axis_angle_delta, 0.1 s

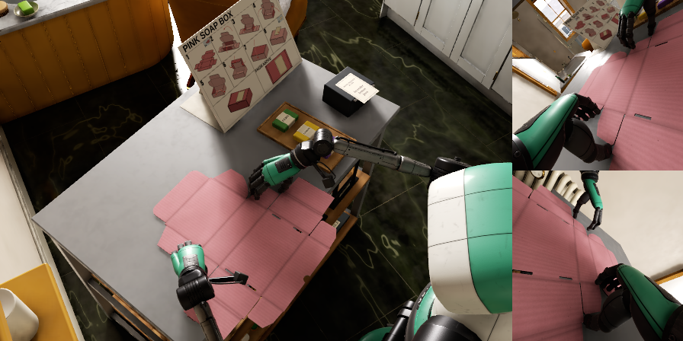R 613 -150 762, 22 9 -97, 51 84 19, 60, tips 15 9 124, 21 84 125, 4 84 125, -12 84 122, -27 86 109. L 624 144 761, 18 -7 -98, -75 64 -18, 60, tips 15 -9 124, 21 -83 126, 4 -84 125, -12 -84 122, -28 -86 109. Base. Camera 172 475 1904, 36 -47 -81, -80 -60 -1

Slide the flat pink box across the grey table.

right position: -0.6 0.0 -0.5; rotation: 0.13 0.51 0.85 1.3; gripper: 6.6; thumb: 0.5 -0.7 0.0; index: 0.0 0.0 0.0; middle: 0.0 0.0 0.0; ring: 0.0 0.0 0.0; little: 0.0 0.1 0.0
left position: -0.6 -0.1 -0.6; rotation: -0.39 0.59 -0.71 0.6; gripper: 6.6; thumb: 0.3 0.7 0.1; index: 0.0 0.0 0.0; middle: 0.0 0.0 0.0; ring: 0.0 0.0 0.0; little: 0.0 0.0 0.0
base: 0.0 0.0 0.0
